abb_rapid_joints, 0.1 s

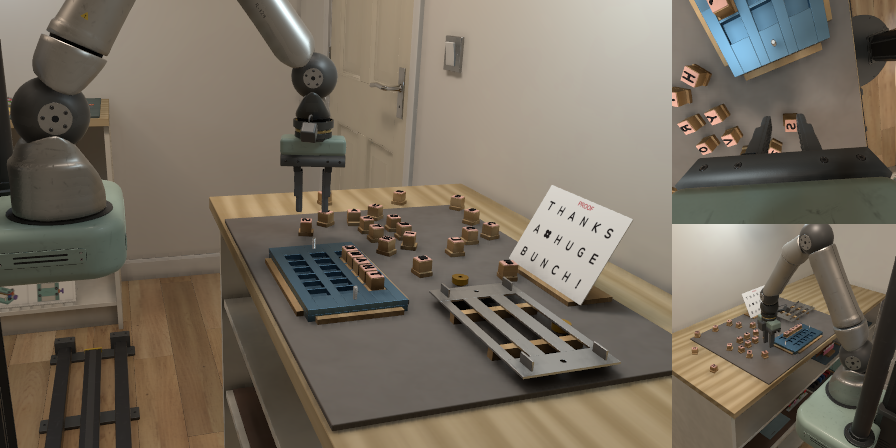R joints -10 24 -21 122 13 36 86, 458 -55 72, 0 -1 -100, -96 27 0, 34. Torso joints 522. Base. Camera 140 -1156 411, 30 90 -31, 95 -30 3
MoveAbsJ [-10.4,24.1,-20.6,121.8,13.5,36.1,86.3], vmax, fine, tool0;
g_MoveTo 34.0;
Set_torso [521.5];
Set_base [0.0,0.0,0.0];

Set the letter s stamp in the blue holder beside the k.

MoveAbsJ [-13.8,23.8,-21.0,122.8,13.8,35.5,91.4], vmax, fine, tool0;
Set_base [0.0,0.1,0.0];
